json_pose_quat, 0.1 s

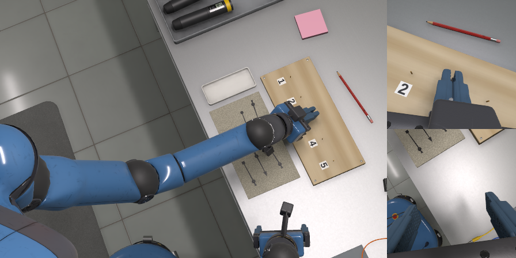R 503 -34 139, 25 35 -90, 87 -48 6, 94. L 747 206 48, 78 7 -62, 9 -100 0, 5. Camera 314 -241 1672, 8 33 -94, 87 -48 -9
{"right": {"position": [0.503, -0.034, 0.139], "rotation": [0.087, -0.837, -0.501, -0.204], "gripper": 0.094}, "left": {"position": [0.747, 0.206, 0.048], "rotation": [0.021, -0.899, -0.039, -0.436], "gripper": 0.005}}

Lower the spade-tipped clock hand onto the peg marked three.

{"right": {"position": [0.503, -0.034, 0.138]}, "left": {"position": [0.748, 0.205, 0.044], "gripper": 0.004}}
